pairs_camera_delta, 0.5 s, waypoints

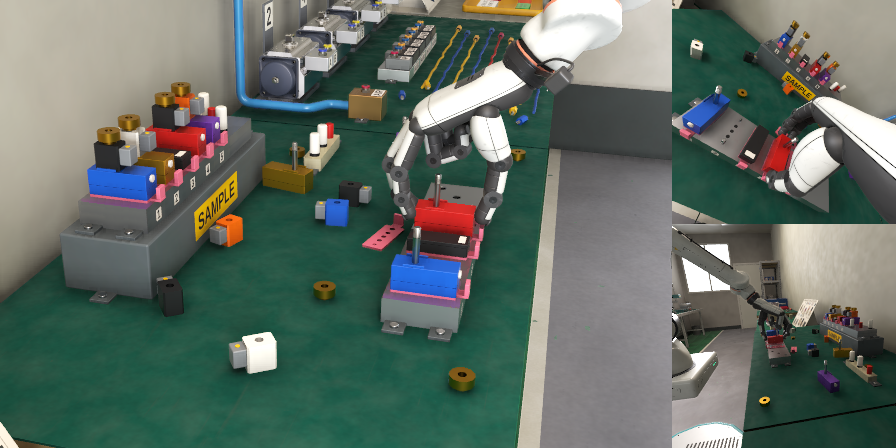R 143 -23 1129, -1 90 44, -97 -12 22, 71, tips 22 21 176, 34 113 178, 9 113 177, -14 61 79, -31 60 72. Base. Camera 517, 2 -91 -41

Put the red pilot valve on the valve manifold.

position x=+2 y=+10 z=+5 rotation rx=+0.0 ry=+0.2 rz=-0.3 grip=-15 thumb thumb_x=+3 thumb_y=+40 thumb_z=-9 index index_x=-1 index_y=-20 index_z=-3 middle middle_x=-1 middle_y=-19 middle_z=-4 ring ring_x=-1 ring_y=+0 ring_z=+0 little little_x=+1 little_y=+0 little_z=+0 | base forward=+0 left=+0 turn_left=+0.0
